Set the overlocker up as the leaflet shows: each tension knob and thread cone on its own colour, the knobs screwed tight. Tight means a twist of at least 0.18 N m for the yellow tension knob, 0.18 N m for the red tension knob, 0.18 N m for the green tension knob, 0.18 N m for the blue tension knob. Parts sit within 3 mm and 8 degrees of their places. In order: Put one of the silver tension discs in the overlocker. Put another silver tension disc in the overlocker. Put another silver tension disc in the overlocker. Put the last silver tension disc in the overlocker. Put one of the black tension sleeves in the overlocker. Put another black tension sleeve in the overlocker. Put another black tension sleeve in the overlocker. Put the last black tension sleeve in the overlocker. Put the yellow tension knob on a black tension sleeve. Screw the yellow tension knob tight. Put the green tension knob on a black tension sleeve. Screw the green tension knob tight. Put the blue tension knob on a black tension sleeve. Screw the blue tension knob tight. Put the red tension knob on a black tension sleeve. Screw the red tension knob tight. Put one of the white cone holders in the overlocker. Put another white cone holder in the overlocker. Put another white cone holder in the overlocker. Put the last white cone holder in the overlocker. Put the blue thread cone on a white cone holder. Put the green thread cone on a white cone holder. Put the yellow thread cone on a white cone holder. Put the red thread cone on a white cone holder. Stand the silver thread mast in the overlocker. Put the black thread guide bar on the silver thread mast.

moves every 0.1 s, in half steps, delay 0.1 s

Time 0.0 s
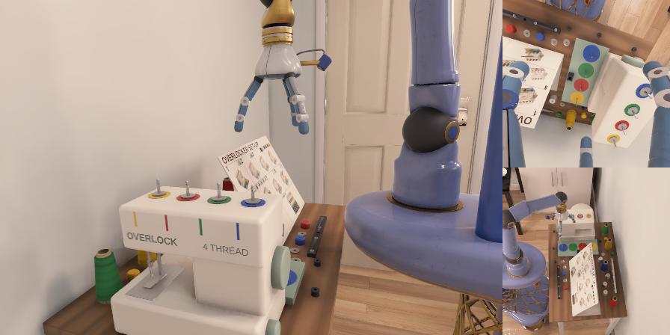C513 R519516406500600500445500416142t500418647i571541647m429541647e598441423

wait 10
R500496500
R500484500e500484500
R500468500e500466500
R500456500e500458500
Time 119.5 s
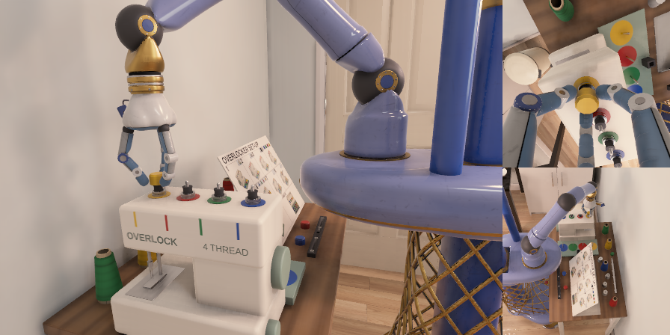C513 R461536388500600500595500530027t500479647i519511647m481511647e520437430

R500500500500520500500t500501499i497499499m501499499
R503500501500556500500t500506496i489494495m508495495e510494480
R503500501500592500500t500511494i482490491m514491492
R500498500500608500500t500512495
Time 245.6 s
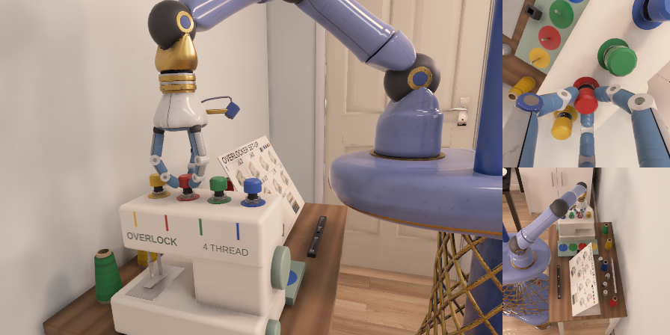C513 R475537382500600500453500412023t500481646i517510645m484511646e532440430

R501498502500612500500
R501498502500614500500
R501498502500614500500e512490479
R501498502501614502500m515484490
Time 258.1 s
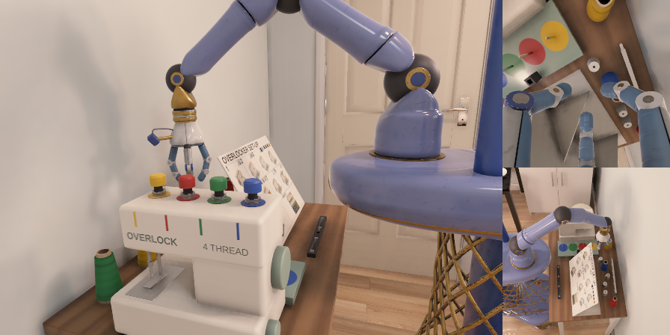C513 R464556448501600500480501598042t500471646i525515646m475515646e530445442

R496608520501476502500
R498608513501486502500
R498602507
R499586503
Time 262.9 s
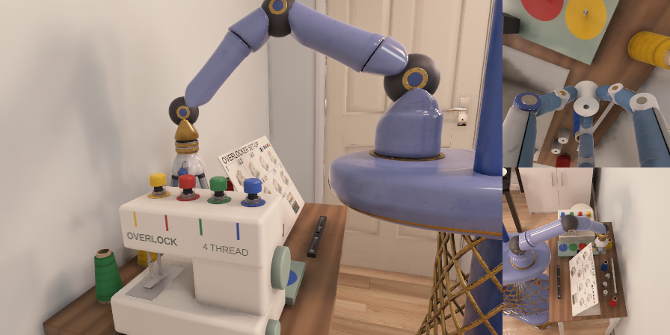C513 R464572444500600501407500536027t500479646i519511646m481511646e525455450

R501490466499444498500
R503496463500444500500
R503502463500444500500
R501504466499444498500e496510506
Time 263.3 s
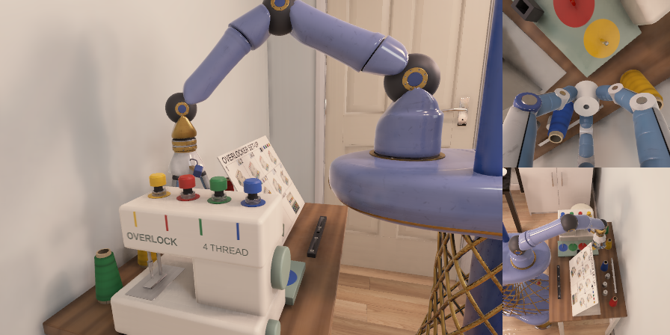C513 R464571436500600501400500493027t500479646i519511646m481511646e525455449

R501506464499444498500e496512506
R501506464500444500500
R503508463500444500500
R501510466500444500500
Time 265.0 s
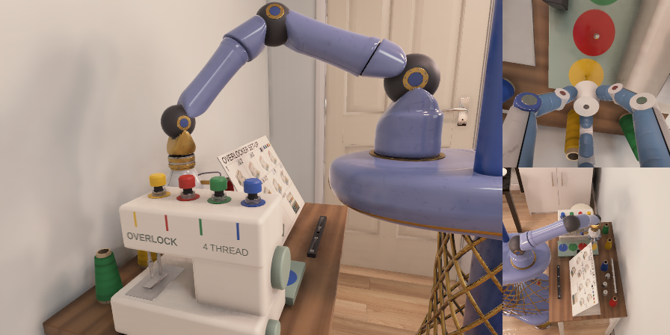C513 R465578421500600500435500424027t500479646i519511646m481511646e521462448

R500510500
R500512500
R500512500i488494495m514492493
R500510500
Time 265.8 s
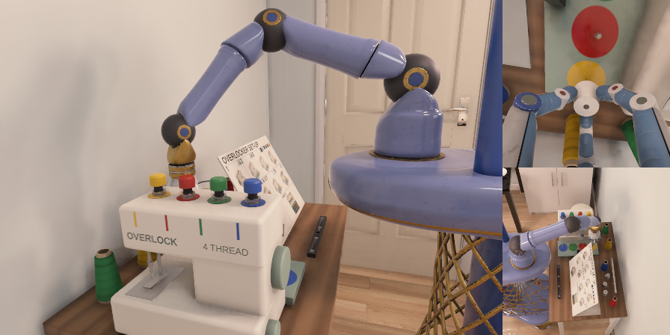C513 R465583421500600500435500424027t500479646i519511646m481511646e519465447

R500510500
R500512500
R500510500
R500510500
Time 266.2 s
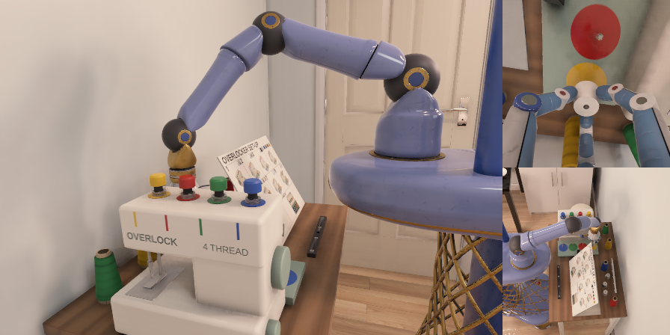C513 R465585421500600500435500424027t500479646i519511646m481511646e519467447

R500510500
R500510500
R500510500
R500510500
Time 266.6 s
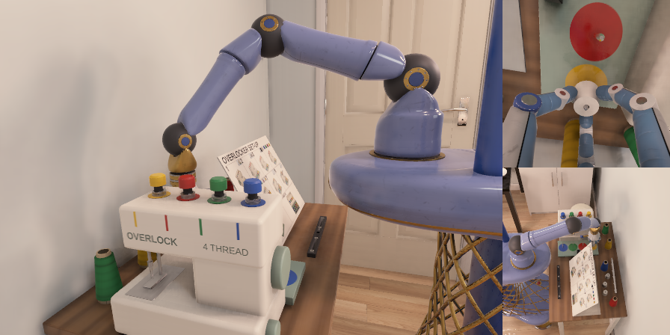C513 R465588421500600500435500424027t500479646i519511646m481511646e518468447

R500512500
R500512500
R500510500500498500500
R502510499
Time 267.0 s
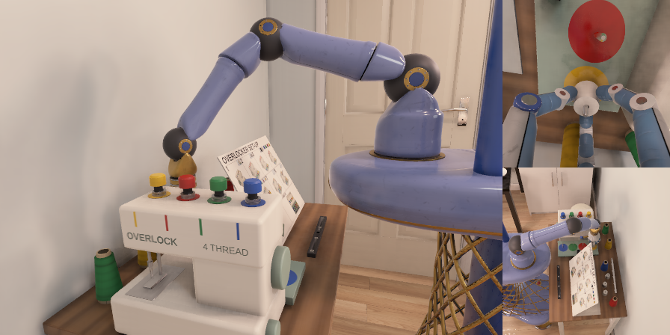C513 R465590421500600500435500424027t500479646i519511646m481511646e517470446

R502510499
R500510500
R500510500
R500510500
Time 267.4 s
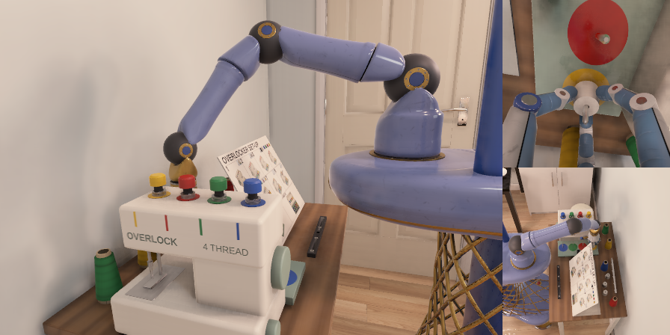C513 R465592421500600500436500424027t500479646i519511646m481511646e517472446

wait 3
Rt500507497i491495496m511494495
Rt500502499i497498499m504498499
R500498500t500499500i501500500m499500500
R500496500t500499500i501501500m499501500
R500492500t500499500i501501500m499501500
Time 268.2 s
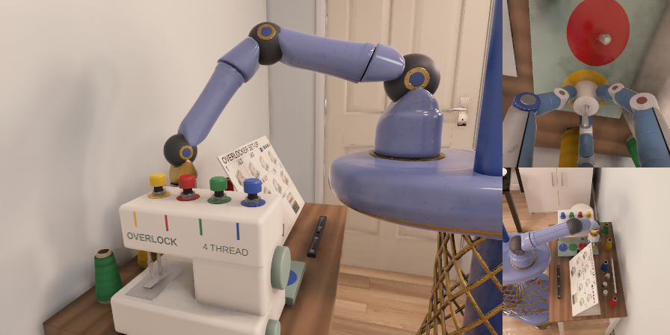C513 R465593421500600500436500424030t500477646i520512646m480511647e517472446

R501482502t500498500i502501500m498501500
R501462502t500495500i504502500m496502500
R501440504500496500500e518462515
R502418512500492500500m497502500e526450523
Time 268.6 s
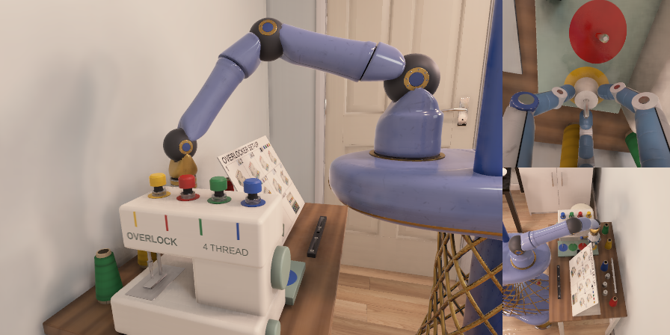C513 R465587421499600500436500423037t500474646i523513646m477513647e519466448

R500402525500490500500t500498500e534442527
R500400540499488498500t500499500e538444532
R503406554501488497500e542452537
R502418571501488497500e541462541
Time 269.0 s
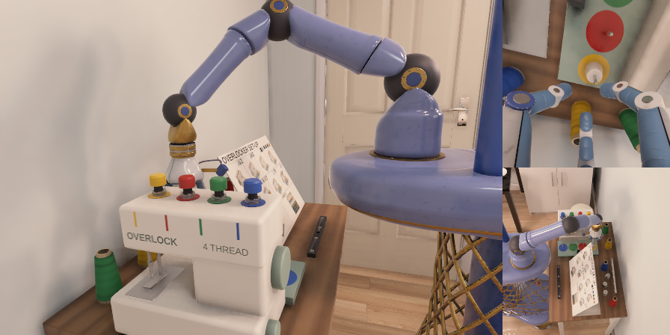C513 R465569426499600500441500419041t500471646i524514646m475514647e525456452

R500430584499488498500
R499444595499488498500
R502458602499490498500
R502474604499490498500
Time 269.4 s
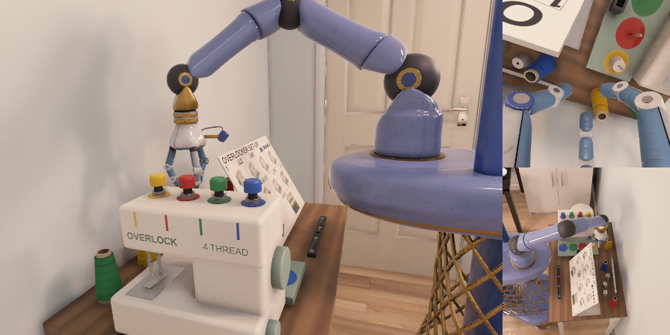C513 R465552447499600500450500414042t500471646i525514646m475514647e536449464

R500486609500488500500
R500506609500488500500
R502528602502488499500
R502554590502488499500
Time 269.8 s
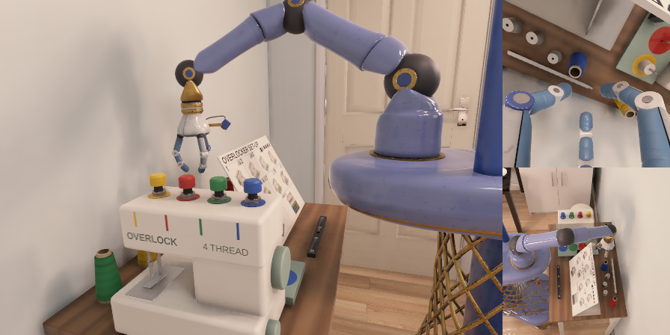C513 R465551470500600500458500409042t500471646i525514646m475514647e539454474

R500574578500488500500e495560542
R500590559500488500500e488568535
R500602540503488501500e485570526
R500606525503490501500e482568514
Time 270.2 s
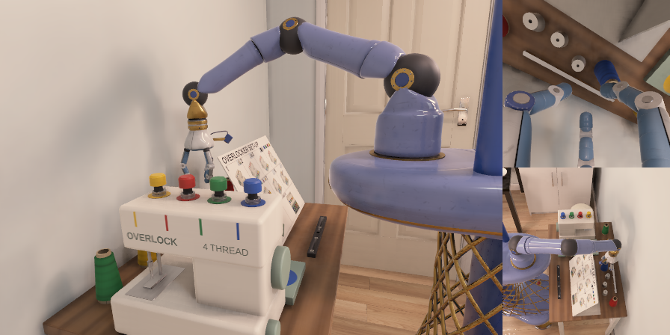C513 R466568486501600499466500406042t500471646i525514646m475514647e537469482

R499600515501490502500e482566508
R500586506501492502500
R498566501501494502500
R499536498
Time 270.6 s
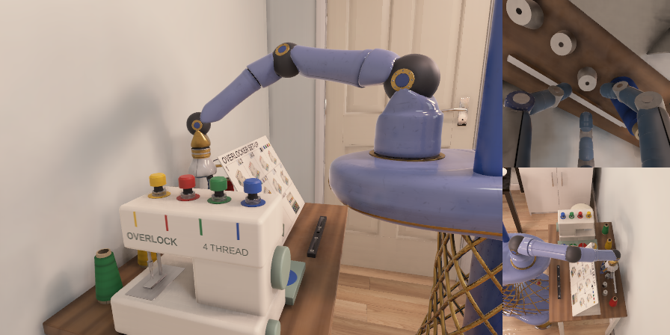C513 R466588489500600499473500404042t500471646i525514646m475514647e533482483

hold
R500500500
hold
R500502500
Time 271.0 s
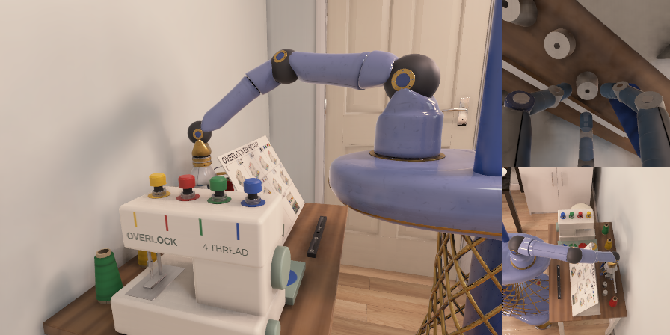C513 R466591489500600500474500404042t500471646i525514646m475514647e533482483

R502508499
R503518497
R501524497
R502526499
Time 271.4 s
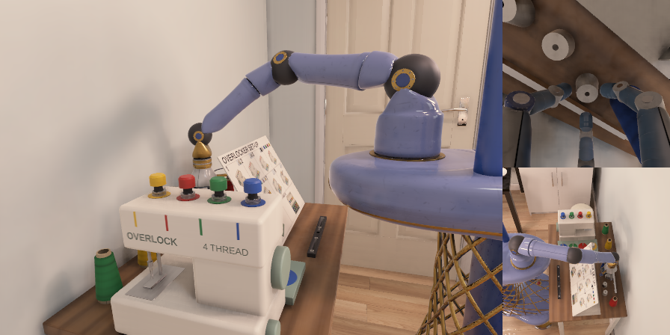C513 R466594488500600500474500404042t500471646i525514646m475514647e532484483

R502524499
R500516500
R500508500
hold
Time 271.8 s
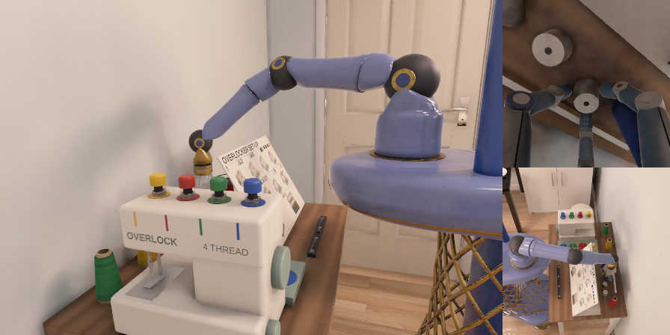C513 R466598489500600500474500404042t500471646i525514646m475514647e532487483

hold
hold
Rt500505500i496498500m505498500
hold
Rt500505500i496498500m505497500
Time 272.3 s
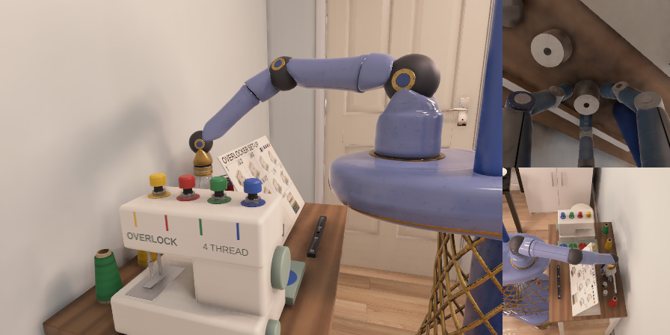C513 R466599488500600500474500404035t500475646i522513646m478513647e532487483

Rt500505500i496498500m505497500
Rt500505500i496498500m504497500
Rt500501500i500499500m501499500
Rt500504498i495497497m506496497
Rt500508496i489494495m511493494
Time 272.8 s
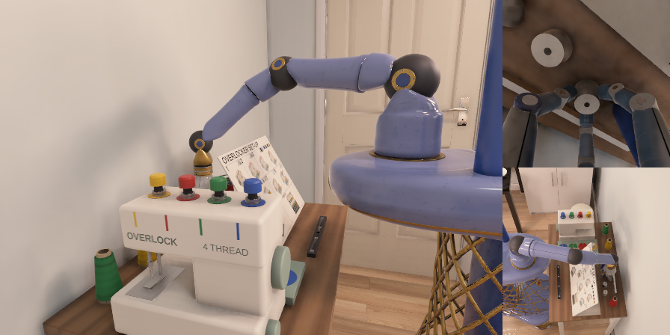C513 R466598489500600500474500404030t500478647i520512647m480511647e532487483

Rt500511495i486492493m514492492
hold
Rm513493494
hold
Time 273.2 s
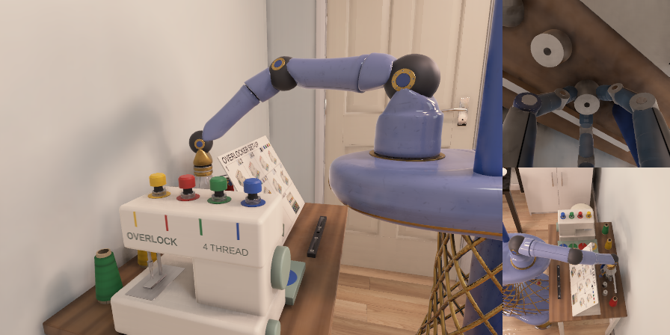C513 R466599488500600500474500404027t500479646i519511646m482510646e532487483

hold
R500492500
R500482500
R500464500
R499442498
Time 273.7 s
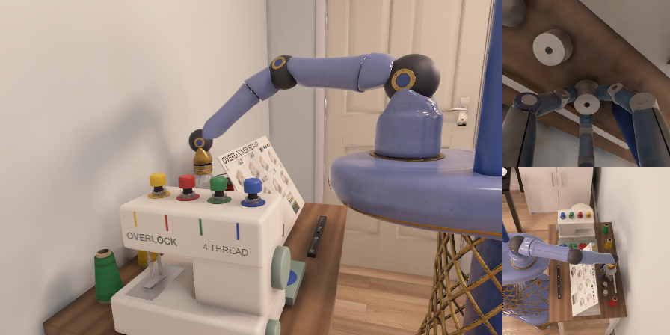C513 R466596488500600500474500404027t500479646i519511646m482510646e532484483

R498422494
R496406493
R491398486e515442493
R487398479e513446489
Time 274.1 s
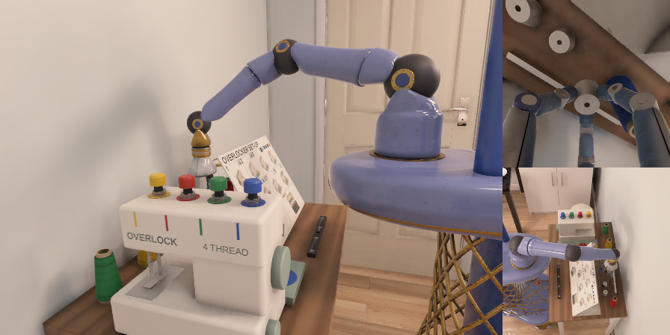C513 R465578487499600500473500404027t500479646i519511646m482510646e536471482

R481404468e506452479
R478408457e500458473
R473420442e491466467
R470434428e483474461
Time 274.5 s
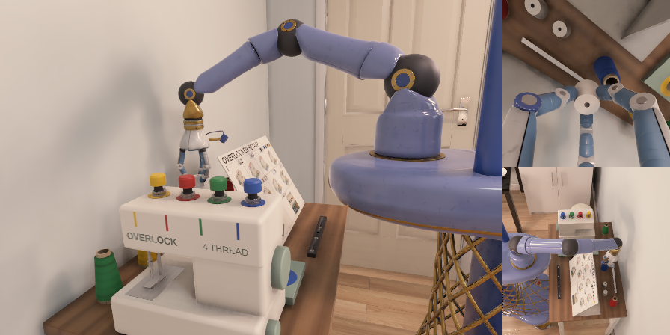C513 R461557479499600500474500404027t500479646i519511646m482510646e536461476

R476458413e482480458
R485478402e483482459
R503496398e488480462
R518510400500500500500e493478466
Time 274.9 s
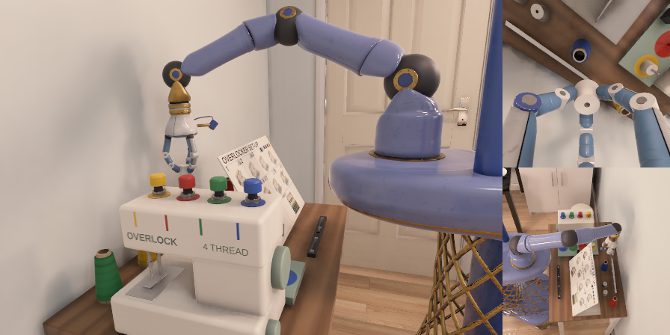C513 R457549459500600500474500404027t500479646i519511646m482510646e532456467

R532518403
R541520407
R549526411
R555530417
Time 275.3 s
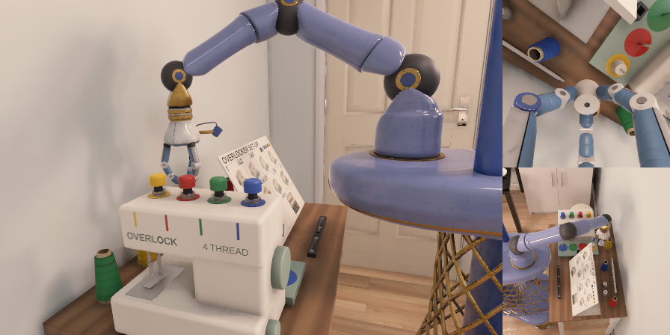C513 R464553438500600501473500404027t500479646i519511646m482510646e532450460

R557536423
R556544427
R550554435
R542562448m512494495
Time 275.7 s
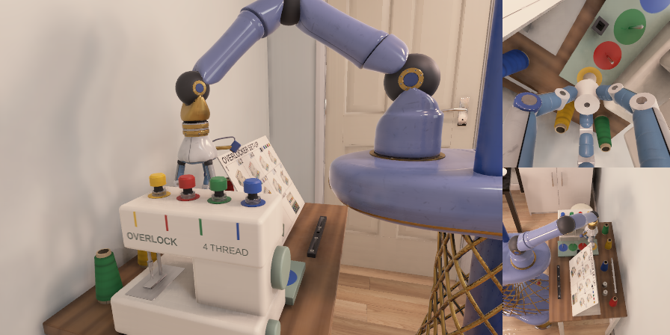C513 R476562421500600500474500404027t500479646i519511646m482510646e531448453

R531562465
R517552482
R506530494
R501510497
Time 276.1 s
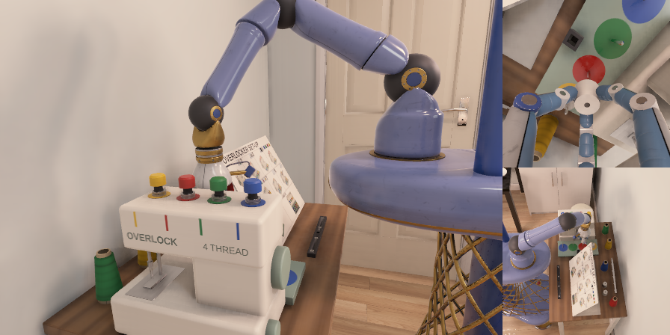C513 R482575415500600500473500404027t500479646i519511646m482511646e526452449

hold
R500498500
hold
hold
R502502499
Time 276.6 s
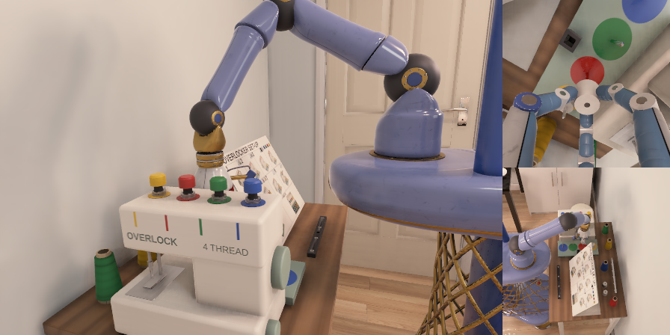C513 R482575415500600500474500404027t500479646i519511646m482511646e526453448

R502504499501500497500
R501506497501500496500
R501508497
R500510500e495510504
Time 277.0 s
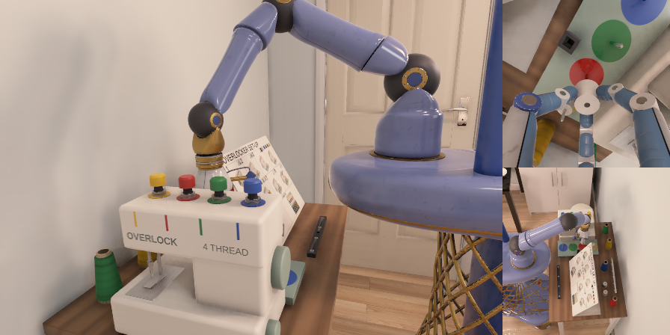C513 R482577414502600500474501404027t500479646i519511646m482511646e525454448

R500510500e495510504
R500510500e496508501
R500510500
R500510500
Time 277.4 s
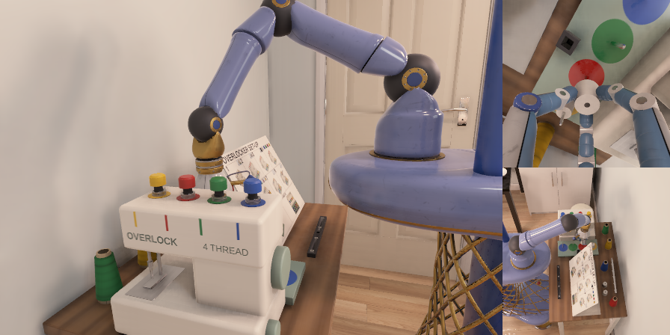C513 R482579414502600500474501404027t500479646i519511646m482511646e524456449

R500510500
R500510500
R500510500
R500510500
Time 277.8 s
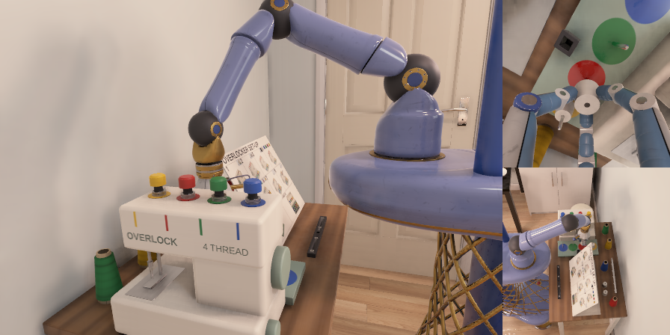C513 R482581414502600500473501404027t500479646i519511646m482511646e523458448

R500510500
R500510500
R500510500
R500510500
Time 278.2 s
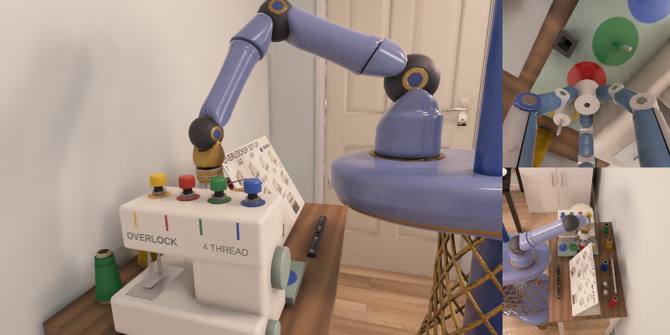C513 R482584414502600500474501404027t500479646i519511646m482511646e522459448

R502512499
R502512499
R500510500
R500510500
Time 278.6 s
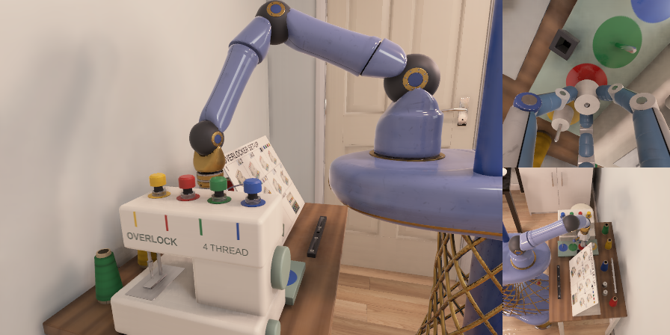C513 R482586414502600500474501404027t500479646i519511646m482511646e521461447

R499510498
R499510498i486492493m513495494
R500510500
R500510500
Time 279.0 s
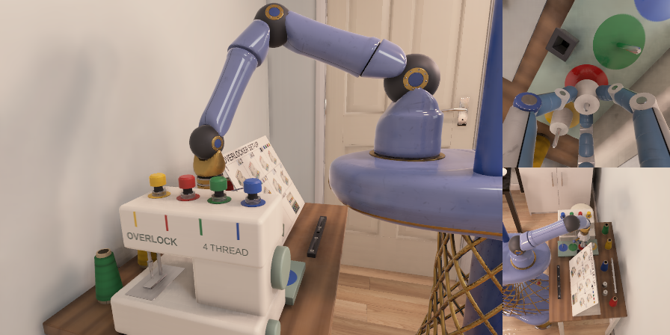C513 R482589414502600500474501404027t500479646i519511646m482511646e521462447

R500510500
R500510500
R502510499
R502510499t501506498i490495496m508497497
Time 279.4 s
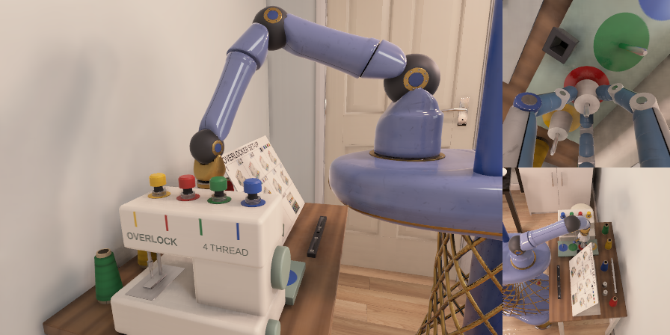C513 R482591414502600500473501404027t500479646i519511646m482511646e520464447

R499510498
R499508498
R500504500i489495495
hold
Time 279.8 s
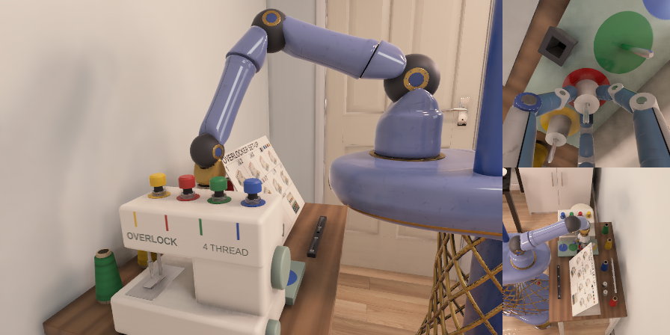C513 R482593414502600500473501404027t500479646i519511646m482511646e519465446

hold
Rt500504499i494497498m504498499
R500498500t500499500i500499500m501500500
R500496500i501500500m499501500
R500496500t500498500i501501500m499501500
R500492500t500498500i501501500m498501500
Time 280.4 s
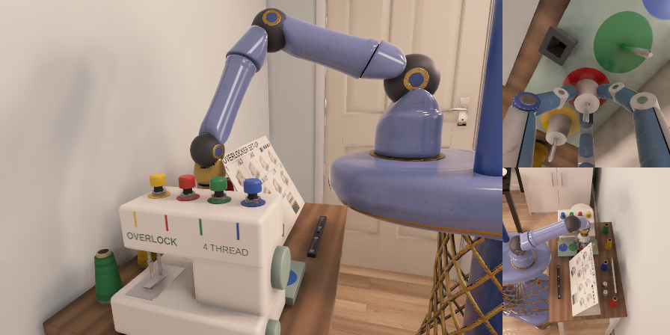C513 R482592414502600500474501404031t500477647i521512647m480512647e519465446

R500484500t500497500i502502500m498502500
R500462500t500495500i504502500m495503500
R500440500i503502500
R501418502
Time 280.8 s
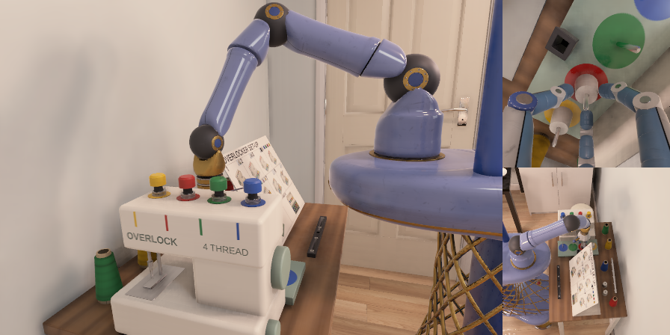C513 R482584414502600500473501404040t500472647i524514647m476514647e522459447

R499400504
R497394509e543444522
R492394513e543450524
R488394521e542454520
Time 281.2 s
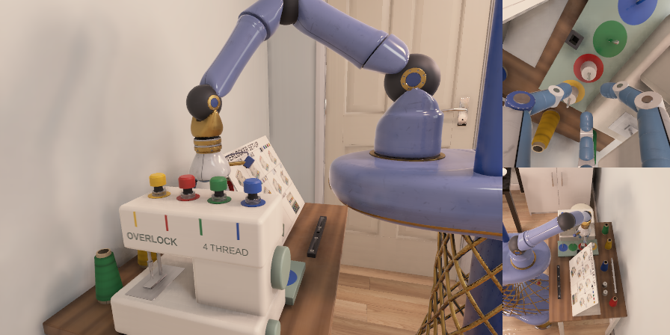C513 R481561416501600500474501404042t500471647i525514647m475515647e532446451

R484396528e542460518
R478404543499496498500e537472522
R471418558499492498500e527484525
R461440574500490500500e514500531
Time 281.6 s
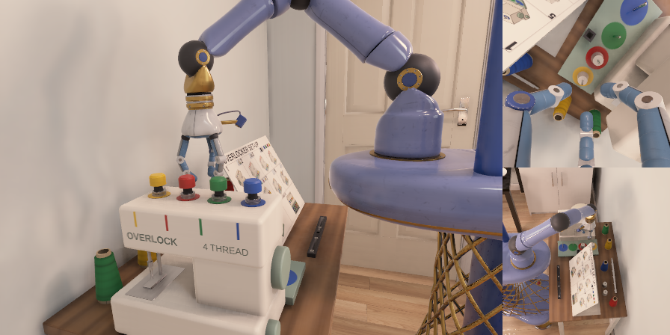C513 R476541425501600500477500403042t500471647i525514647m475515647e540439456

R455464588500490500500
R456494596502490499500
R460520597502490499500
R468540595500492500500
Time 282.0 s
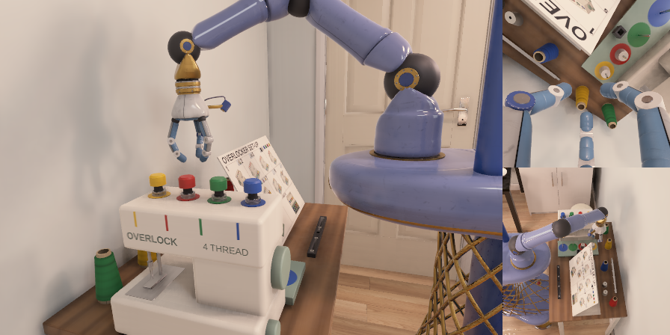C513 R467538445502600500484501401042t500471647i525514647m475515647e539444464

R476554594501492502500
R487564588501490502500
R494570584501490502500
R502574583501490502500
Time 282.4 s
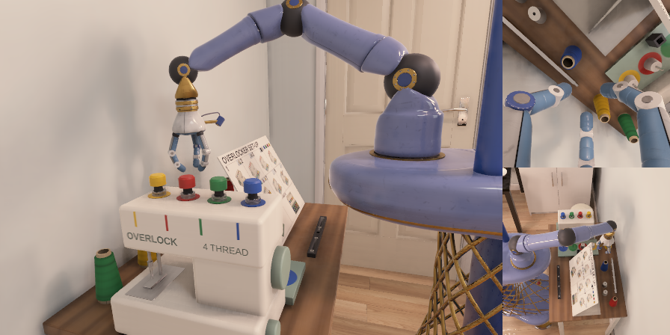C513 R464551464502600500491500400042t500471647i525514647m475515647e537455473

R510576581501490502500
R517576579501490502500e508548544
R522576575501490502500e514546544
R530576572501490502500e516544541
